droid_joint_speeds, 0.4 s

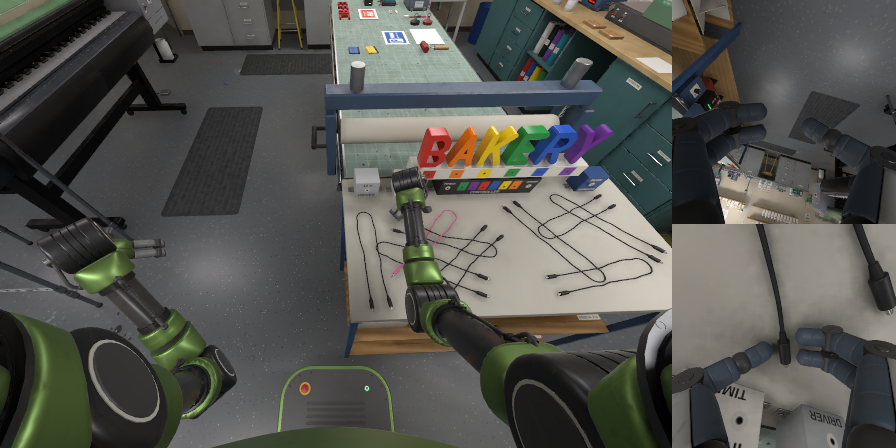R joints -2 25 80 -29 -77 -125, 676 -246 2, 6 6 -100, -62 78 1, 21, tips 0 -19 129, 12 18 130, -12 19 130. L joints 42 7 134 -12 -104 -120, 426 483 164, 48 -11 -87, -11 98 -19, 31, tips 0 25 130, 12 -24 131, -12 -24 131. Torso joints 575. Base. Head 0 55. Camera 106 1 750, 57 0 -82, 0 -100 0

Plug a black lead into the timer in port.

[0.00, -0.01, -0.04, -0.01, 0.04, 0.03, 0.84, 0.000, 0.001, 0.001, 0.000, 0.000, 0.001, 0.000, 0.000, 0.001, -0.01, 0.00, -0.01, -0.01, 0.00, 0.00, 0.75, 0.000, 0.000, 0.000, 0.000, 0.000, 0.000, 0.000, 0.000, 0.000, 0.000, 0.000, 0.000, 0.000, 0.00, 0.00]
